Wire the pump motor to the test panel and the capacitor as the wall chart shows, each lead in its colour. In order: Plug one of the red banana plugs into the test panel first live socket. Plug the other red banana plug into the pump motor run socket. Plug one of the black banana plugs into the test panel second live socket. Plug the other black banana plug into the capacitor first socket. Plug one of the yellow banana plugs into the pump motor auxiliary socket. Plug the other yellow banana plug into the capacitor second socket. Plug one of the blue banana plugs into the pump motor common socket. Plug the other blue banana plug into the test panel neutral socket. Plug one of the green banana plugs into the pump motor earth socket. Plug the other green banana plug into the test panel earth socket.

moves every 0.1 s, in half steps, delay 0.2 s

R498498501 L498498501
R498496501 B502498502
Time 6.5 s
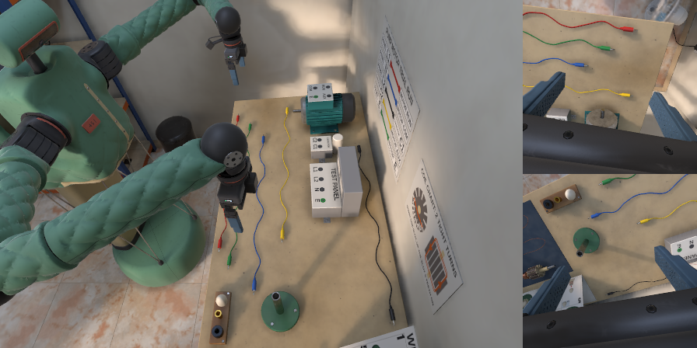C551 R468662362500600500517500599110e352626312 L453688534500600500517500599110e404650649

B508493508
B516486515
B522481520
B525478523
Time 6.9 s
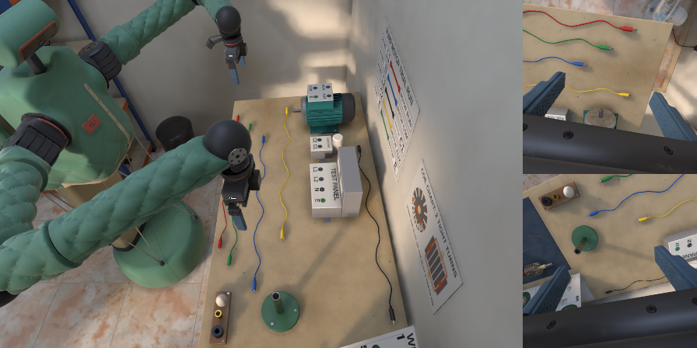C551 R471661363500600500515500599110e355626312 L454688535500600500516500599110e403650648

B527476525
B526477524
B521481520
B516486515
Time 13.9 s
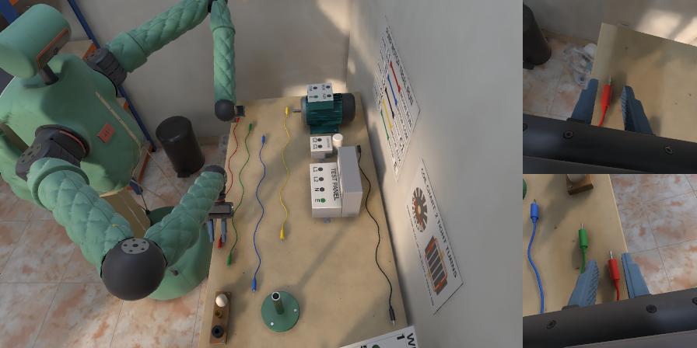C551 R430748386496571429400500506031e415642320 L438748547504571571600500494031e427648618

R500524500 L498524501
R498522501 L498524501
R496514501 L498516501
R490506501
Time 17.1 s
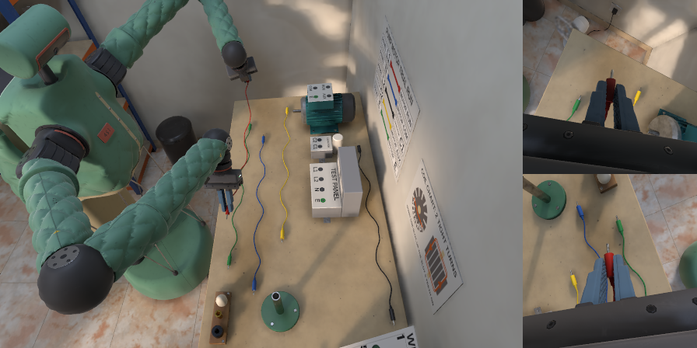C551 R447710394500588452403511520011e399626309 L460701546507587549597484516011e408629632

R593440541526510484500e523490522 L599426491475484483500e508488487
R597448546526512484500e528498526 L605430491474482481500e516492486
R599456552528514484500e537504532 L607438490472482482500e521498482
R603462557530514483500e542510534 L609446489472482480500e524502479
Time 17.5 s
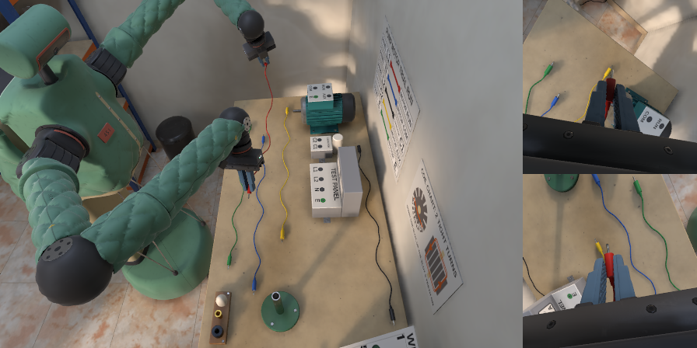C551 R467696403506595470406516532011e400622312 L482684544512594533592477531011e406625632

R607472564532514482500e547516537 L611456489469480479500e529508479
R609482570534514482500e550524540 L614466487467478478500e534514477
R604500574535516479500e551536537 L610484487466476476500e531524480
R599514577539518478500e548546534 L605498486463474473500e529534486
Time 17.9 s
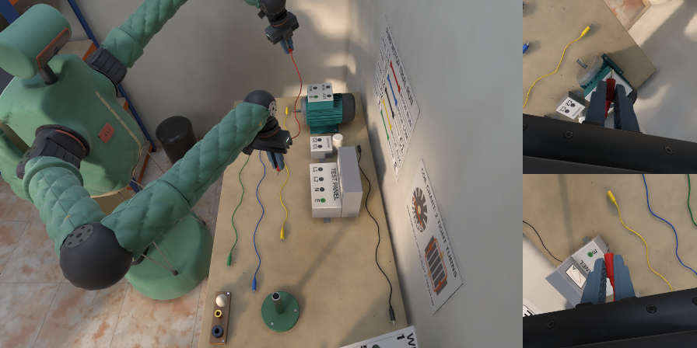C551 R491689416515598491413517545011e407623318 L507673542521597514583475550011e409624629

R590532581543518477500e546558528 L594516484460474472500e523546494
R578550578544520474500e541570521 L581534484458474472500e518554502
R561574572544520474500e534582513 L562556484458472470500e510564511
R544588565545520476500e528592507 L546572486458472470500e502568516
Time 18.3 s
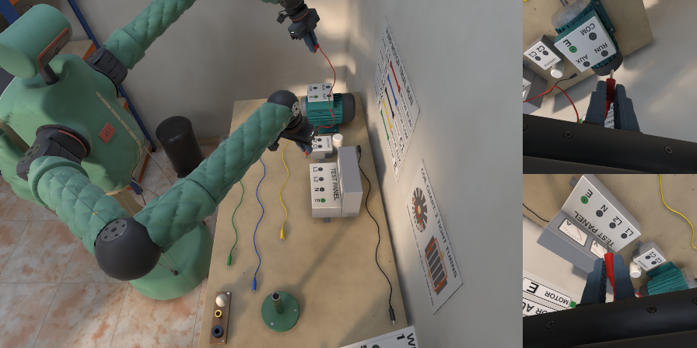C551 R513694433531594516423515562011e416630324 L529674539538592493566478572011e413630628

R527604552543520477500e519604500 L528586488458472472500
R513608538539516478500e511606496 L513590489462476477500
R504598524528512484500 L503584490472482482500
R498586513520508491500 L499574492483488487500
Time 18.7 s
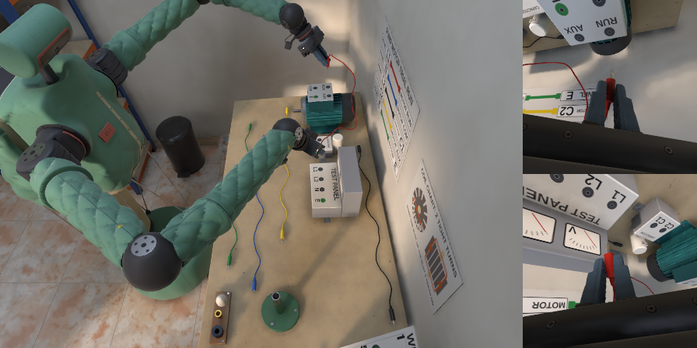C551 R523714446550579537435506576011e421647325 L539691537558578477545492589011e412643633

R496562506511504494500 L496552495491496493500
R494540502 L494532496
R494516500 L495512498
R496504499
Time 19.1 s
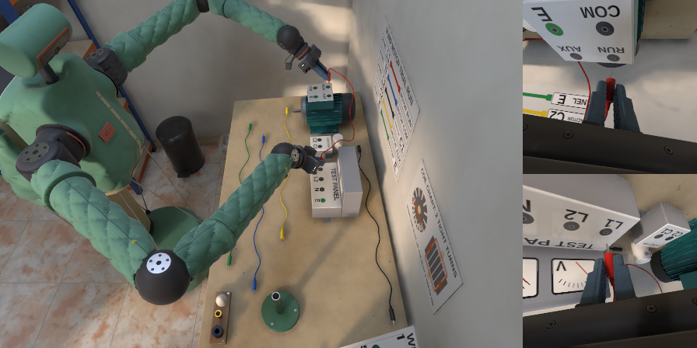C551 R523730449557570543439500580011e421664323 L540705536566570472539500592011e410653636

R497498499 L497498499
hold
hold
hold
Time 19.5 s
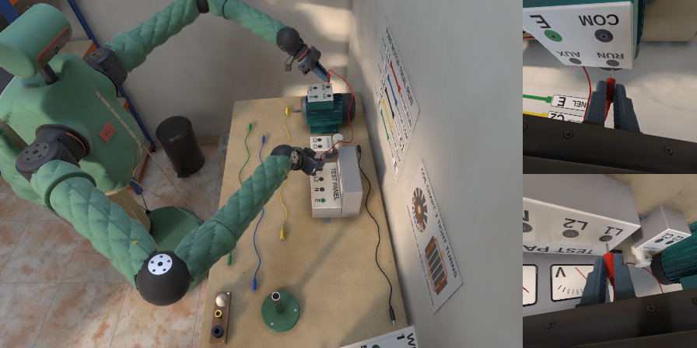C551 R523732449557570543439500580011e421666324 L540706536566570472539500592011e410654636

hold
R495496498 L497496497
hold
L497496497
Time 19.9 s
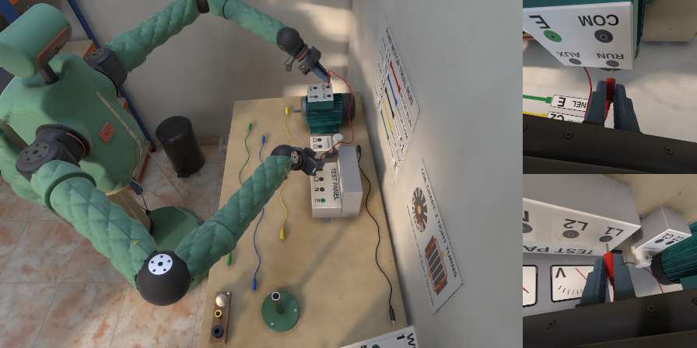C551 R523732449557570543439500580011e421666324 L540706536566570472539500592011e410654636

hold
hold
R499502498 L499500496
R499504496 L498504494501498497500
R497506497e507500508 L497508497
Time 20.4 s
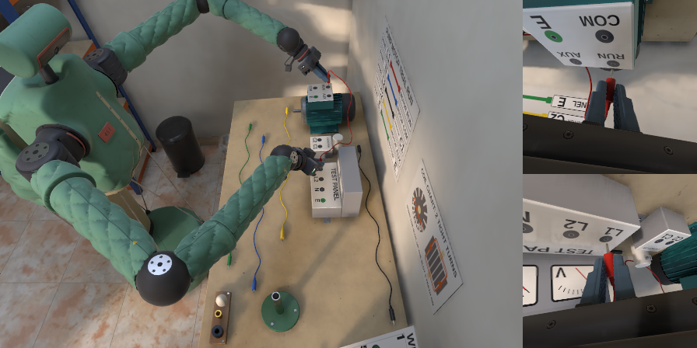C551 R523732449557570543439500580011e421666323 L540706536566570472539500592011e410654636

R497506499e511500513 L497508497
R498508501e508510510 L497506499e513506489
R497510499 L497510499e513500489
Le515504488
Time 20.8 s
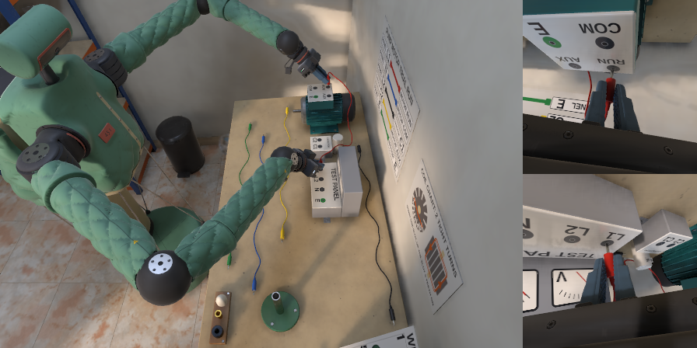C551 R523733449557570543439500580011e421665324 L540708535567569473538499592011e410655636

R499504498
hold
hold
L499502496
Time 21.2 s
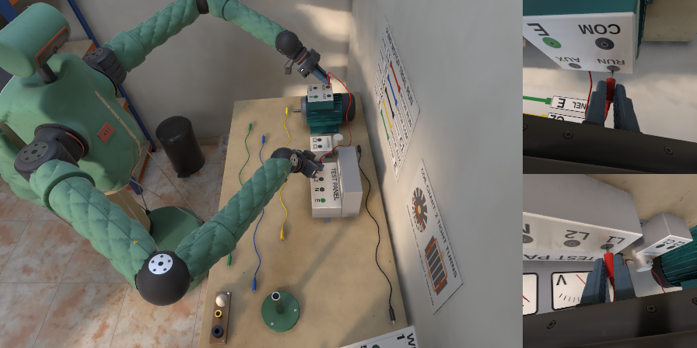C551 R523734449557570544439500579011e421666324 L540708536568568473538499592011e410655636

L501494496
L497492497
L491494499
L492498501
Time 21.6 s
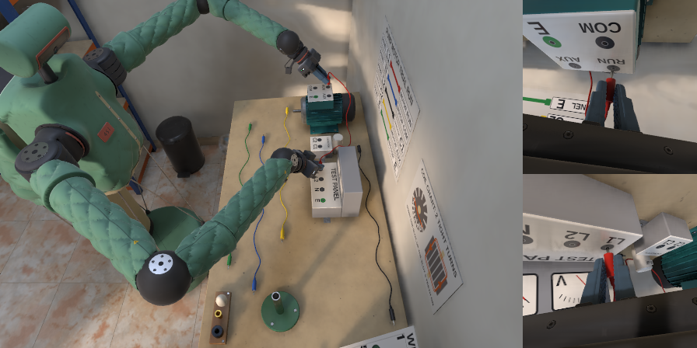C551 R523735449557570544439500579011e421666324 L540708535567569473538499592011e410655636

L496502499
L497504499
L497508497
hold
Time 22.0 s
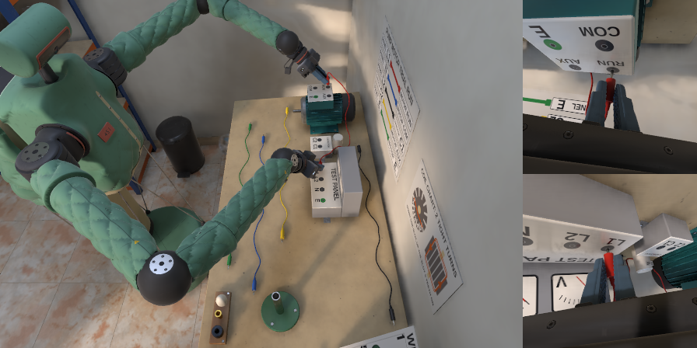C551 R523735449557570543439500579011e421666324 L539708536567569473538499592011e409655636

hold
hold
R499504498 L499508496
R499510498 L499514496
R499518498 L499520496
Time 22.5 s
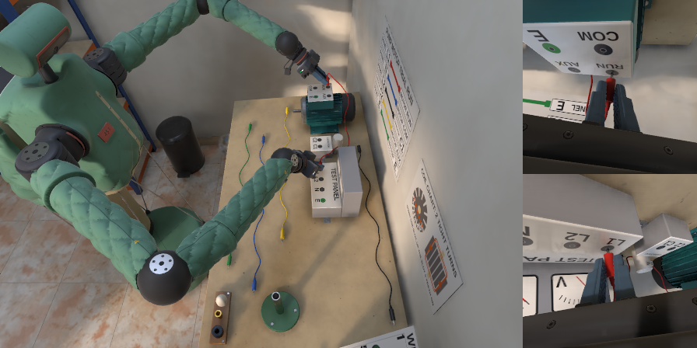C551 R523735449557570543439500579011e421667324 L539709536567569473538499593011e410656636

R499522498 L497524497
R499526498 L497530497
R499530498 L499534496
R499526498 L499538496
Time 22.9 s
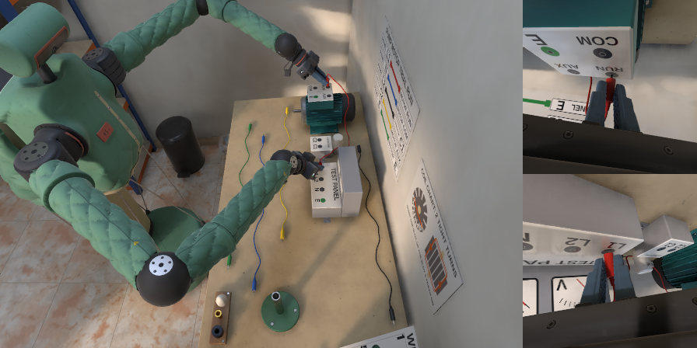C551 R523737449558569544439500579011e421669324 L539710536569567473538498593011e410657636

R499526498 L499540496
hold
hold
L499542498
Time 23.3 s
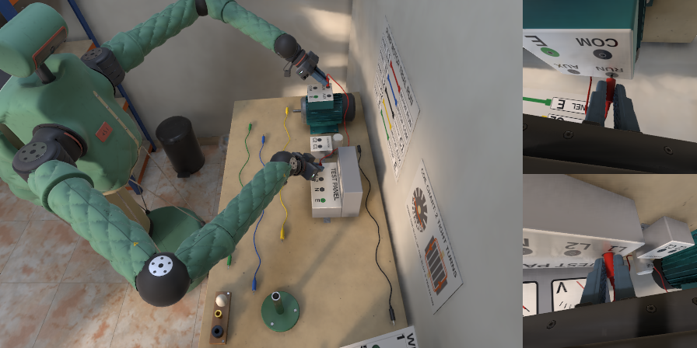C551 R523737449558568544439500579011e421670324 L539710536570566473538498593011e410658636

Le516500486
L499542496
hold
hold
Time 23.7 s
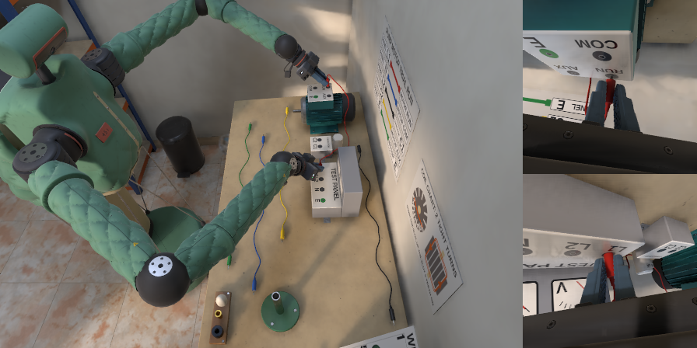C551 R523737449558568545439500579011e421670324 L539711536570566472538498592011e410657636

hold
R499516496 L495512498
R499506496 L493504498
R499500496 L493498498
